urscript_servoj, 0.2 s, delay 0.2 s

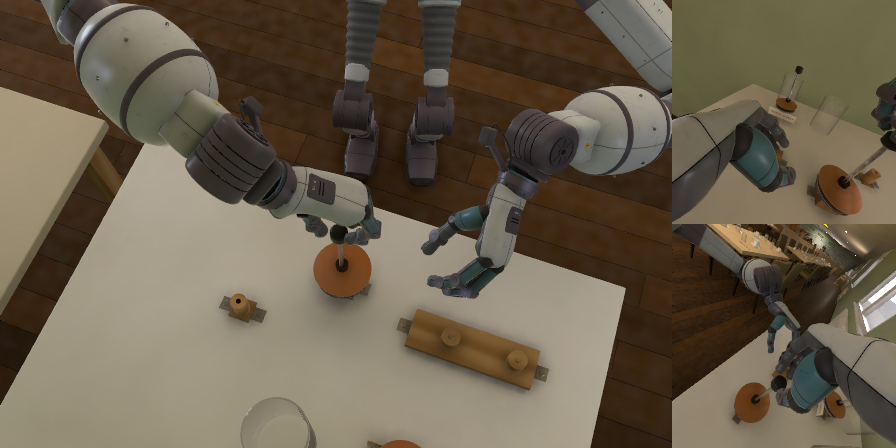R joints 155 40 -110 93 -42 62 134, 736 -62 1068, 0 0 -100, 2 100 0, 24, tips 16 35 153, 35 79 155, 8 80 155. L joints 83 52 -41 127 45 -65 95, 736 96 951, 22 -72 -66, -96 -29 -1, 36, tips 21 -29 153, 30 -86 154, 6 -86 154. Torso joints 291. Base. Camera 1139 17 2011, -40 -8 -92, -11 99 -4
servoj([2.7131, 0.6920, -1.9115, 1.6219, -0.7278, 1.0793, 2.3321]) # right
rq_move(203) # right
set_thumb([0.016, 0.035, 0.153]) # right
set_index([0.035, 0.079, 0.155]) # right
set_middle([0.008, 0.080, 0.155]) # right
servoj([1.4415, 0.8995, -0.7075, 2.2173, 0.7902, -1.1299, 1.6592]) # left
rq_move(177) # left
set_thumb([0.021, -0.029, 0.153]) # left
set_index([0.030, -0.086, 0.154]) # left
set_middle([0.006, -0.086, 0.154]) # left
set_torso([0.291])
set_base([0.000, 0.000, 0.0000])

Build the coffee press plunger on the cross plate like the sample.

servoj([2.6926, 0.8430, -1.7731, 1.7896, -0.9034, 1.0208, 2.3874]) # right
rq_move(133) # right
set_thumb([0.021, 0.018, 0.153]) # right
set_index([0.033, 0.098, 0.154]) # right
set_middle([0.009, 0.098, 0.155]) # right
servoj([1.4439, 0.8993, -0.7070, 2.2190, 0.7908, -1.1325, 1.6600]) # left
set_thumb([0.021, -0.030, 0.153]) # left
set_torso([0.290])
set_base([0.000, 0.000, -0.0002])
